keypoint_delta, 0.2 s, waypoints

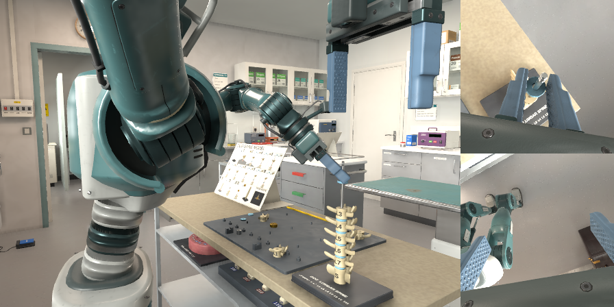R 155 -22 354, 0 100 0, 31 0 -95, 110. L 245 120 694, 68 71 -18, -25 0 -97, 22. Base. Camera 1233, 0 10 100, 100 1 0

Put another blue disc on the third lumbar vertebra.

R500500500 L500539500501500504499500496 B500500500
